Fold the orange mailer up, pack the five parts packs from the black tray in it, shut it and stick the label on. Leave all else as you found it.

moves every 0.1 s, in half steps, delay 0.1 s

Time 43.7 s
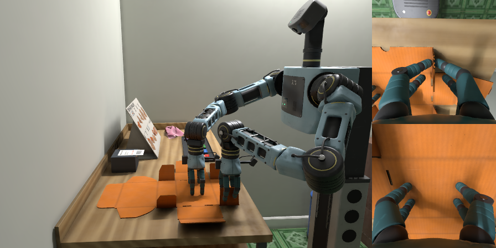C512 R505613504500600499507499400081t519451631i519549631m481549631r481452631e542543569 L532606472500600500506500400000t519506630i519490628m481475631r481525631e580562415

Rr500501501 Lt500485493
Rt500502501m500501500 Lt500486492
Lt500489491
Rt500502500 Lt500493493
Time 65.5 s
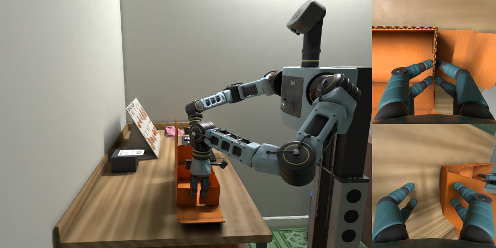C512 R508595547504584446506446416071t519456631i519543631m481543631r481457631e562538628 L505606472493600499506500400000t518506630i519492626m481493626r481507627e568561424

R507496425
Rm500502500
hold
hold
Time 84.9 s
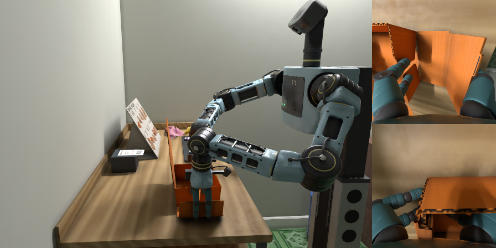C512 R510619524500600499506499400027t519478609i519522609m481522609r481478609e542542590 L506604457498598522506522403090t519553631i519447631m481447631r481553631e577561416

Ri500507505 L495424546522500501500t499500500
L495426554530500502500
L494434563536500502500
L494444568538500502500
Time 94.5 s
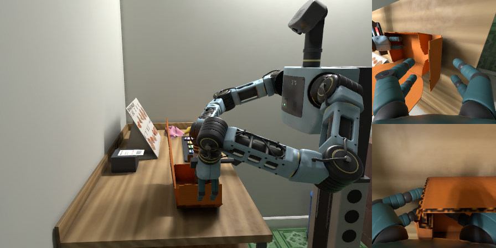C512 R510619524500600499506499400028t519478609i519522609m481522609r481478609e542542591 L510586445496584555505555417071t519544631i519456631m481456631r481544631e586559409

L522584499
L507554546
L497520578
L492490595
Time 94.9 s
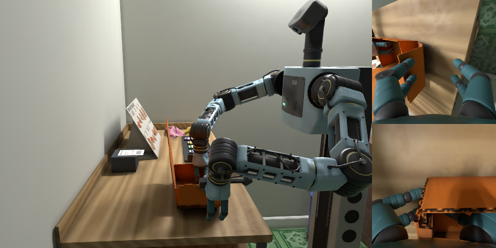C512 R510619524500600499506499400028t519478609i519522609m481522609r481478609e542542591 L515597440496583555505555417071t519544631i519456631m481456631r481544631e592561408

L492480603
L490482605
L492488603
L493494577i500499500
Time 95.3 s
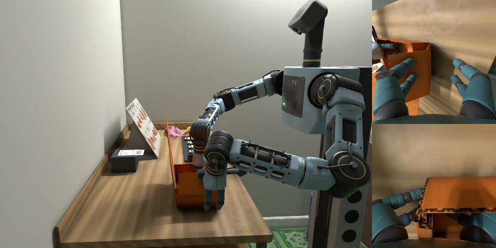C512 R510619524500600499506499400028t519478609i519522609m481522609r481478609e542542591 L514595455496584554505554416071t519544631i519456631m481456631r481544631e590564412

hold
hold
hold
hold
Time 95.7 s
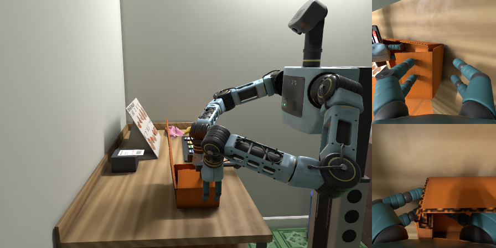C512 R510619524500600499506499400028t519478609i519522609m481522609r481478609e542542590 L514594464496584554505554416071t519544631i519457631m481456631r481544631e587566415

Rm500503503 L498502502
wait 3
L500504502i500498500
hold
hold
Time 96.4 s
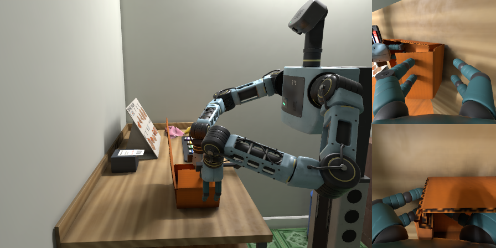C512 R510619524500600499506499400028t519478609i519522609m481522609r481478609e542542591 L514595464496584555505555416071t519544631i519456631m481456631r481544631e587566415

hold
L495514518510500501500t500498495i500504493m500504493r500496493
L494528538522500501500t500488485i500515483m500515482r500485482
Ri500510507 L493548553530500502500t500485482i500516482m500515482
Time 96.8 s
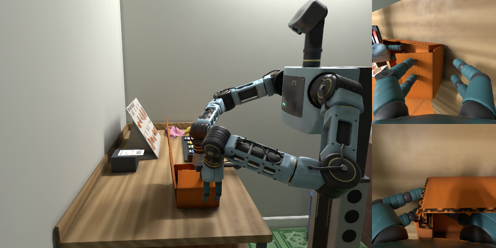C512 R510619524500600499506499400028t519478609i519522609m481522609r481478609e542542591 L514595465496583555505555417071t519543631i519456630m481457630r481543630e587566415

L495560556530500502500t500487485i500513486m500512486r500488486
L497562544t500492490i500509490m500508490r500492490
L498556530504500500500t500492494i500509494m500508494r500492494
L497546518488500499500t500501500i500501500m500501500r500501500
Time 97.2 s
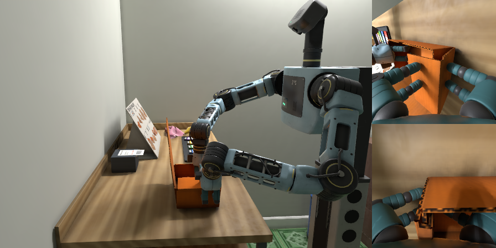C512 R510619524500600499506499400028t519478609i519522609m481522609r481478609e542542591 L513602473496574567504567426039t519527612i519472613m481472612r481528613e589571420

L497540512474498498500t500500501i500504500m500504500r500498501
L497534510466498498500t500501502
L497530508462500498500t500496498i500506497m500506497r500495497
L498526506460500498500t500496497i500506496m500506496r500495496
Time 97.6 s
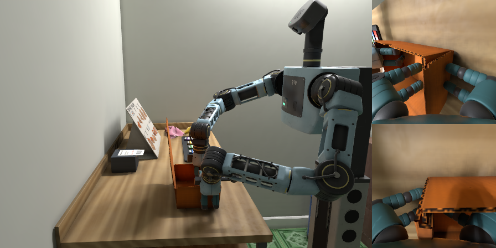C512 R510619524500600499506499400028t519478609i519522609m481522609r481478609e542542591 L513609475496580560505560420035t519526611i519475612m481475611r481525611e588572421

L498522504460500498500t500496497r500495497
L498520504460500496500t500494497i500507496m500507496r500493497
Rm500503502 L498520502462500496500
Ri500511506 L498520502462500496500i500506497m500506497r500494498
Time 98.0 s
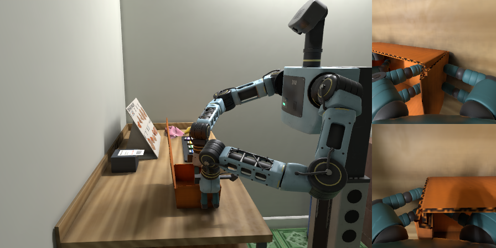C512 R510619524500600499506499400028t519478609i519522609m481522609r481478609e542542591 L513612475497591542506542409025t519521608i519480608m481480608r481520607e584571422

L498520502462500496500
L498518502462500496500t500497498i500504499m500504499r500495498
L498518500464500496500t500496498
L498518498468500496500i500504500m500504500r500495499
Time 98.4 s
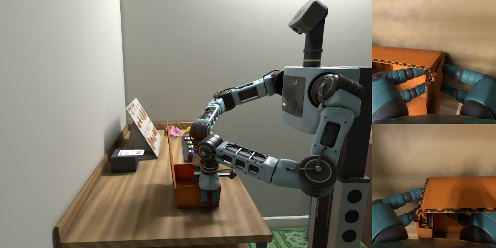C512 R510619524500600499506499400028t519478609i519522609m481522609r481478609e542542590 L513614474498597523506523403019t519519607i519484605m481483605r481518606e580570424

L498518496472500498500r500495499
L498518496474500498500t500496497i500503499m500504500r500494499
L500518494478500497500t500496497
Li500503499
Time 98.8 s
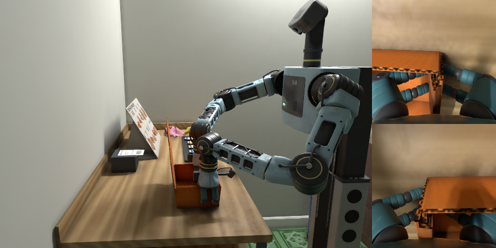C512 R510619524500600499506499400028t519478609i519522609m481522609r481478609e542542590 L513615473499600507507507400015t519517607i519486605m481486605r481516604e576569426

Ri500510506 Lt500496496m500503499r500495499
Rm500502502 L498510500496502498500t500496496i500503500m500504499r500495499
L498510500i500503500
Lt500496496m500504499r500495499
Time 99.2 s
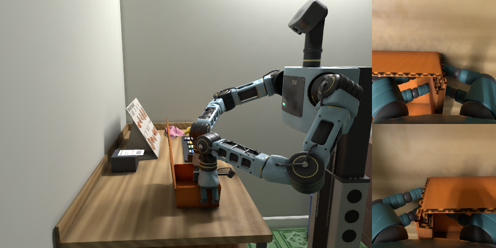C512 R510619524500600499506499400028t519478609i519522609m481522609r481478609e542542590 L513616472499600501507501400012t519515606i519487604m481487604r481514604e575569427

hold
L498510502500500498500i500501500m500502500r500496499
Lt500498496i500500501m500501501r500497500
Lm500500501r500498501
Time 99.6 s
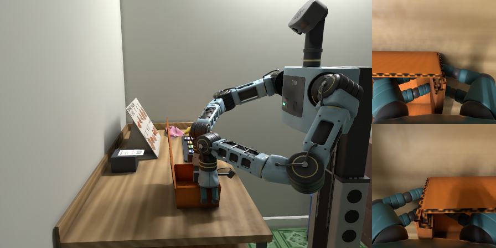C512 R510619524500600499506499400028t519478609i519522609m481522609r481478609e542542590 L513616472499600500506500400010t519514606i519488604m481488604r481514604e575569427

R502524502 L500510500
R502522502 L500510496t500497496
R502520502m500501502 L500510496m500501500r500497500
R502516502i500509506 L500510496t500492495i500505500m500506499r500492498
hold
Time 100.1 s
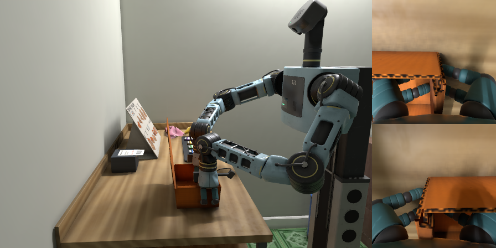C512 R510618524500600499506499400028t519478609i519523609m481523609r481478609e542542590 L513616472499600500507500400011t519514606i519487605m481487605r481513605e575569427

L500510498r500493499
L500512502
L500518502r500496500
Rm500501501 L500524502
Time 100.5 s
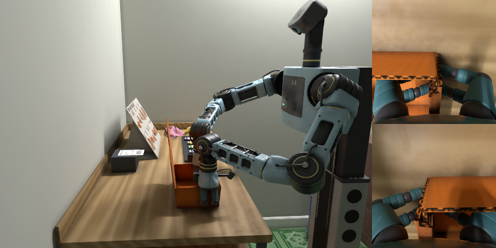C512 R510618524500600499506499400028t519478609i519522610m481522610r481478609e542542591 L513617471499600500507500400005t519511605i519490605m481490605r481510604e575569427

L500528502
L500532502t500498499i500505497m500505498r500495498
L500530502r500495497
Ri500508505 L500532502
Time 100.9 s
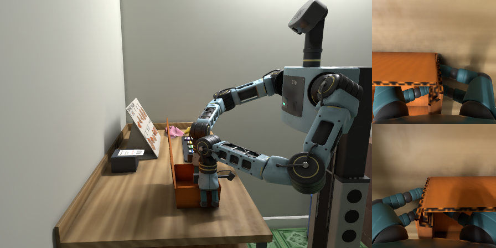C512 R510618524500600499506499400028t519478609i519522610m481523610r481478609e542542590 L513618471499600500506500400004t519511605i519490605m481490604r481510604e575569427

L500532502
hold
Rm500500501
Rm500499500
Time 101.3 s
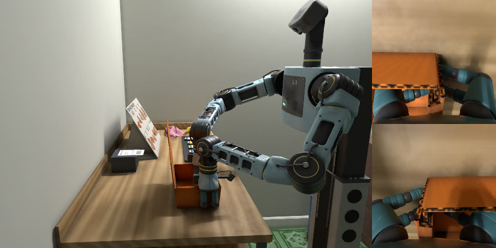C512 R510618524500600499506499400028t519478609i519523610m481523610r481478609e542542590 L513618471499600500506500400004t519511606i519491604m481491603r481511603e575569427

Ri500508504
hold
hold
Ri500507504
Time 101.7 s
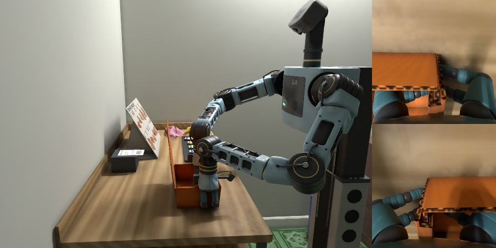C512 R510618524500600499506499400029t519478609i519523610m481522609r481478609e542542590 L513619471499600500507500400004t519511606i519491604m481491603r481511602e575569427

hold
Lt500499499i500502499m500502499r500497500
L500530502t500499500i500499500m500499500r500500501
Ri500506504 Lt500502500i500498500m500498500r500502500
Rm500500499 L500532502t500504500i500496500m500496500r500504500
Lt500507501i500492502m500493502r500507502
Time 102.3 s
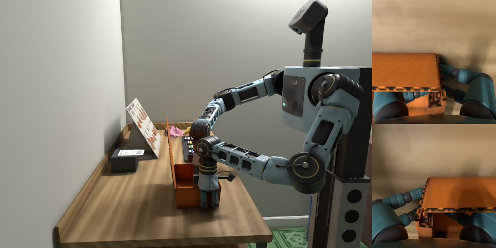C512 R510618524500600499506499400029t519478609i519523610m481522609r481478609e542542590 L513619471499600500506500400007t519513606i519489604m481489603r481513603e575569427

Lt500508502i500491504m500492504r500509505
L500532498t500505502m500493504r500508505
Ri500505504 Lm500495504r500503504
Li500497502
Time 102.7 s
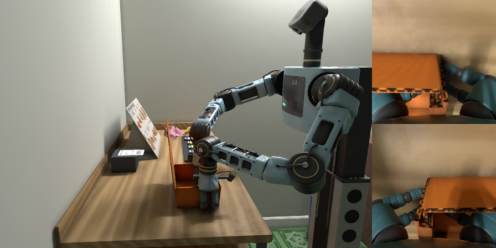C512 R510618524500600499506499400029t519478609i519523610m481522609r481478609e542542590 L513619472499600501506501400023t519521608i519481607m481482607r481521607e575569428

Rm500500501
Lm500499501r500500501
Li500498502m500498501
Ri500504503 Li500497502
hold
Li500497503m500498502
Li500496503
Ri500503503 Lm500497502
R502518500 L500530500
R502522500 L500524500
R502524502m500500499 L500522500i500495504m500497503
R502526502 L500520500
R502528502m500501500 L500518500i500495504m500496503
R502530502 Li500494504
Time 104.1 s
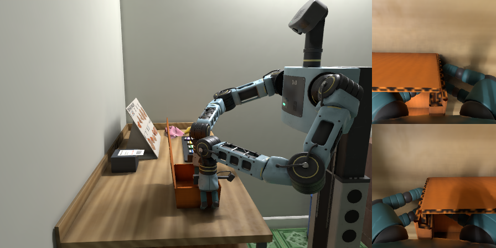C512 R510619524500600499506499400028t519478609i519522609m481522609r481478609e542542590 L513619471499600500506500400025t519521609i519480608m481480609r481521609e575569427

hold
R502530504i500504504
Rm500501501
Li500494504
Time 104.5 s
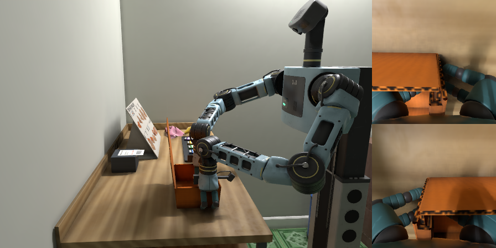C512 R510619524500600499506499400027t519478609i519522608m481521608r481478609e542543590 L513619471499600500506500400025t519521609i519480609m481479609r481521609e575569428

hold
Rm500501502
Ri500505505 Li500493504
hold
Rm500502502
Lm500496503
Li500493505
R502518504
R502496504i500506506 L500518502m500495503
R500462504m500503503e495476510 L500516502
R500422502m500502502e491458519 L500514502
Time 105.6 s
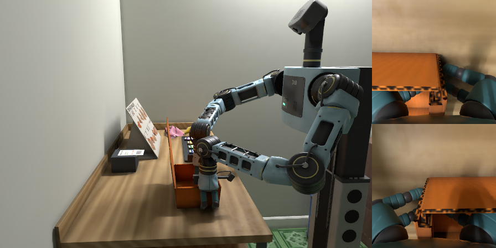C512 R510618524501600500506500400029t519478609i519523610m481522610r481478609e542542590 L513619471499600500506500400025t519521609i519479609m481479609r481521609e575569427

R498384502i500502501m500500499e487440521
R498368508i500497497 Li500492505
R496374530i500496495m500499498
R492396563i500496496
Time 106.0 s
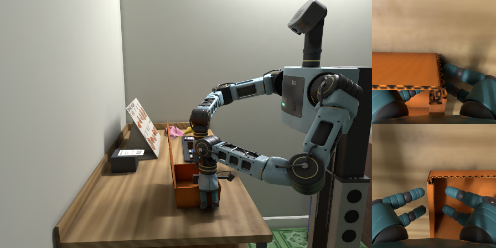C512 R510602525500600500506500400031t519478609i519525612m481523610r481478609e541535593 L513619471499600501506501400026t519521609i519479609m481478609r481521609e576569427

R486420597
R481438619
R483454607
R489472575 Lm500497502
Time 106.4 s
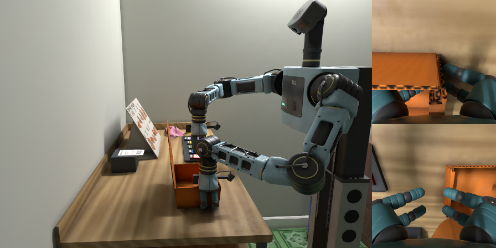C512 R508589538499600500506500400028t519478609i519522609m481522609r481478609e543529604 L513619471499600500506501400026t519521609i519479609m481478609r481521609e576569427

hold
L502514500
hold
hold
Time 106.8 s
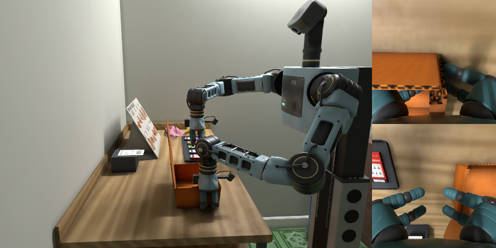C512 R507586545500600500506500400028t519478609i519522609m481522609r481478609e546527611 L513619471499600501506501400026t519521609i519479609m481478609r481521609e576569427

hold
Lm500498502
R498502500
hold
Lm500499502
hold
R500502500 Li500493505
hold
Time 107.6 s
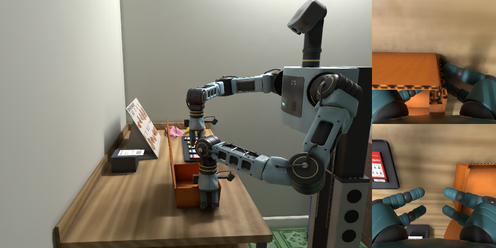C512 R507587545500600500506500400028t519478609i519522609m481522609r481478609e546527611 L513619471499600501506501400026t519521609i519479609m481478609r481521609e576569427

hold
Rt500498503i500502503m500501503r500498503
Rt500489513i500511513m500511513r500489513
Rt500475520i500527521m500527521r500473521 Li500494504m500500501
Rt500463518i500536519m500536519r500464519
Rt500468510i500533511m500533511r500467511
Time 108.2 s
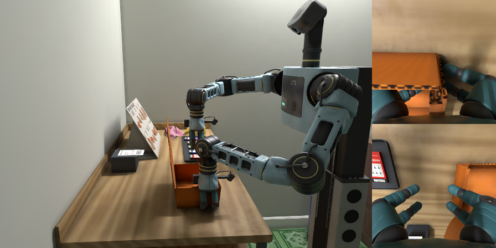C512 R507587545500600500506500400060t519461626i519537625m481538625r481463625e546527611 L513619471499600501506501400026t519521609i519479609m481478609r481521609e576569427

Ri500519504m500519504r500481504
Rt500492500i500511500m500511500r500489500
hold
hold
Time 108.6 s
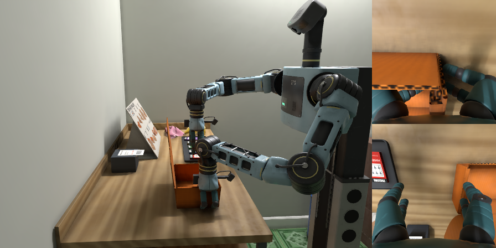C512 R507587545500600500506500400112t519435631i519564632m481564631r481436631e546527611 L513619471499600501506501400026t519521609i519479609m481478609r481521609e576569427

R511506543500502500500t500512500i500489500m500488500r500511500 L502502500
R522512589500506500500e547498573 L502484500m500501501
R532516628500508500500i500489500m500488500r500511500e568494598 L502448500
R539518644500508500500t500510499i500490499m500490499r500510499e585494605 L500408502m500501500
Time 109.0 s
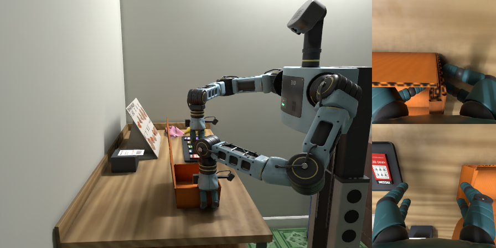C512 R508588552500600500505500400095t519445632i519556632m481556632r481444632e548527615 L513618471500600500506501400029t519521609i519476611m481479610r481521609e576569427

R539524648500508500500t500510499i500490499m500489499r500510499e592494598 L502378498500500500500i500502498m500500499e469462482
R537534646500508498500t500511500i500490500m500489500r500511500e593498584 L503370488504500500500i500505497e464440462
R525556637t500503500i500496500m500495500r500504500e582504567 L501388456516500499500e486424431
R514572623t500512500i500482500m500481500r500518500e567508548 L497410422528500500500i500503498e519426413
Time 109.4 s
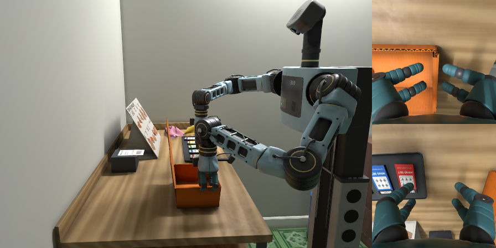C512 R514592575500600500500500400074t519456631i519546631m481544631r481455631e562526631 L513601471499600501506501400028t519521609i519476611m481479609r481521609e572565424

R507560586t500503500i500496500m500495500r500504500 L495432392538500502500
R505538548t500513499i500481498m500481498r500519498 L494444376544500501500i500501499
Rt500497500i500504500m500506500r500496500 L496452370548500503500
Rr500495500 L494458376546500503500
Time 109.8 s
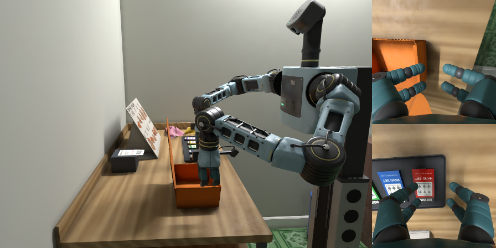C512 R515601588501600499499499400052t519465631i519533631m481531631r481467631e571527637 L512590456499598520506520402026t519521609i519479609m481479609r481521609e577554411

Ri500509500 L496470408534500504500
hold
hold
L502496494
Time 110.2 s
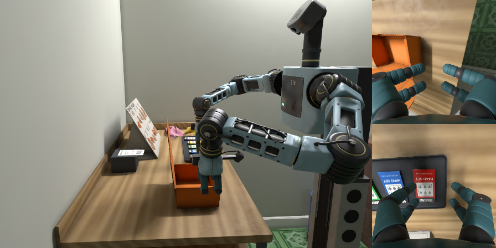C512 R515601588500600500499500400065t519459631i519541631m481540631r481460631e571527637 L511585443497593537506538407026t519521609i519479609m481479609r481521609e585550404

R502500502
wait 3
L504498500
R504498500 L506498500
hold
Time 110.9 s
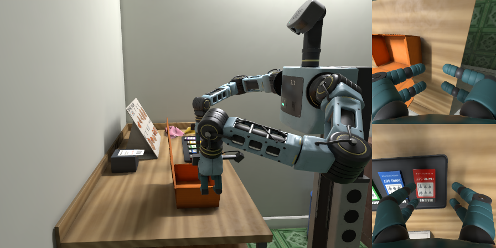C512 R515601588500600500499500400066t519459631i519541631m481541631r481459631e571527637 L511585442497593538506538408026t519521609i519479609m481479609r481521609e586549403

hold
hold
hold
Lt500501502i500500501m500500501r500501501
Lt500507510i500493509m500493509r500507509
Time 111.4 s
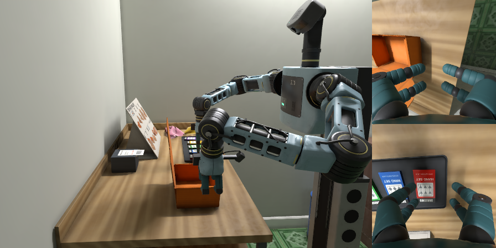C512 R515601588500600500499500400066t519459631i519541631m481541631r481459631e571527637 L511585442497593537506538407026t519521609i519479609m481479609r481521609e586549403

Lt500521519i500478519m500478519r500522519
Lt500535520i500463521m500463521r500537521
Lt500535513i500466515m500466515r500534515
Li500473505m500473505r500527505
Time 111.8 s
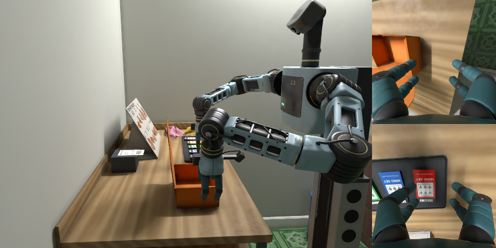C512 R515601588500600500499500400066t519459631i519541631m481541631r481459631e571527637 L511585442497593537506538408078t519548630i519454629m481454629r481546629e586549403

Lt500511500
Lt500505499
hold
B500498500
